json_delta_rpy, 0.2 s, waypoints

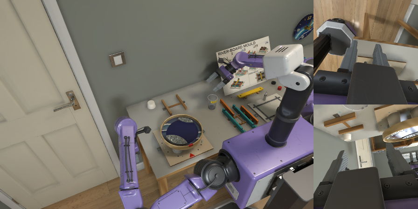R 596 -105 1013, 11 76 -64, -99 14 0, 80. L 331 470 1006, 0 0 -100, 100 -2 0, 35. Base. Camera -248 507 1842, 70 -21 -69, -37 -92 -10

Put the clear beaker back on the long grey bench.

{"done": true}
